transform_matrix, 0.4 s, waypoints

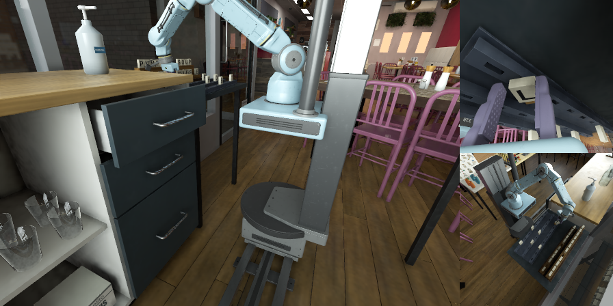R 615 69 846, -9 -18 -98, 91 -42 0, 37. Base. Camera -127 988 982, 37 -83 -42, -91 -42 3
matrix: 0.410 0.908 -0.087 0.615 0.889 -0.419 -0.184 0.069 -0.203 -0.002 -0.979 0.846; gripper: 0.037
base: 0.000 0.000 0.000

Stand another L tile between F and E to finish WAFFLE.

matrix: 0.409 0.908 -0.087 0.613 0.889 -0.418 -0.186 0.070 -0.205 -0.002 -0.979 0.837; gripper: 0.024
